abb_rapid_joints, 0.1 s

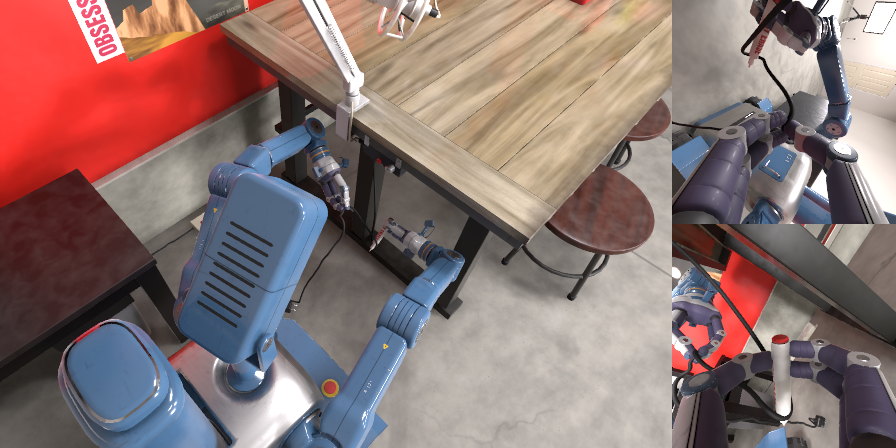R joints 115 -12 56 92 -77 26, 664 118 396, 1 99 -17, 55 -15 -82, 11, tips 0 -17 130, 12 11 130, -12 11 130. L joints 137 22 62 40 -103 74, 561 206 496, -23 -86 -45, 9 -48 87, 0, tips 0 9 145, 12 -5 147, -12 -2 147. Torso joints 15. Camera -26 -311 1491, 43 40 -81, 71 -70 3
T_ROB_R: MoveAbsJ [115.4,-12.3,55.8,92.3,-77.5,26.0], vmax, fine, tool0;
T_ROB_R: g_MoveTo 11.0;
T_ROB_R: Set_thumb [0.0,-17.1,130.4];
T_ROB_R: Set_index [11.5,11.1,130.5];
T_ROB_R: Set_middle [-11.5,10.8,130.0];
T_ROB_L: MoveAbsJ [136.9,21.5,62.0,40.0,-103.0,74.4], vmax, fine, tool0;
T_ROB_L: g_MoveTo 0.0;
T_ROB_L: Set_thumb [0.0,8.8,145.4];
T_ROB_L: Set_index [11.5,-5.1,146.7];
T_ROB_L: Set_middle [-11.5,-2.4,146.7];
Set_torso [15.4];

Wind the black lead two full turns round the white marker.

T_ROB_R: MoveAbsJ [112.8,-13.3,53.8,98.1,-73.8,17.7], vmax, fine, tool0;
T_ROB_R: g_MoveTo 0.0;
T_ROB_R: Set_thumb [0.0,6.8,113.5];
T_ROB_R: Set_index [11.5,-7.4,119.6];
T_ROB_R: Set_middle [-11.5,-5.9,120.0];
T_ROB_L: MoveAbsJ [140.1,21.2,69.0,43.6,-99.2,76.0], vmax, fine, tool0;
T_ROB_L: Set_thumb [0.0,-29.5,116.8];
T_ROB_L: Set_index [11.5,26.1,126.6];
T_ROB_L: Set_middle [-11.5,28.3,125.7];
